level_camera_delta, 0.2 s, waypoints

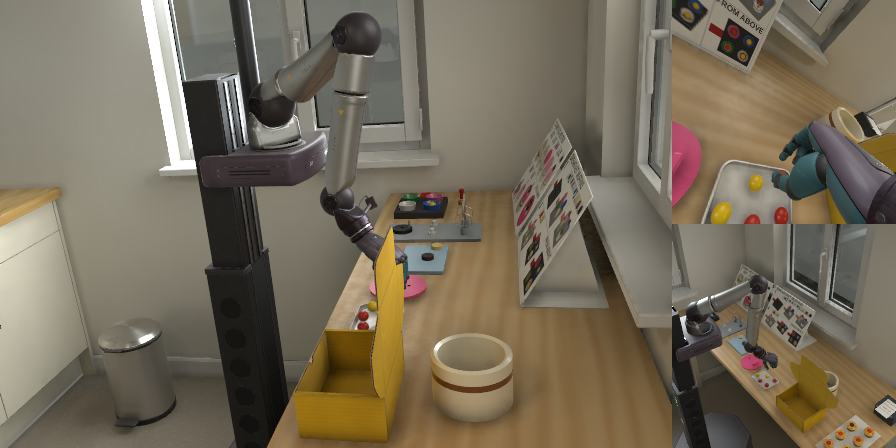R 65 631 1363, 0 100 0, 85 0 -53, 8, tips 15 30 124, 15 64 126, 6 44 74, -10 40 66, -21 39 60. Base. Camera 719, -3 32 95, 100 10 0

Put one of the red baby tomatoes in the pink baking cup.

R489516458500506499500t500500500i500500500m500500500r499500500l501500499 B500500500
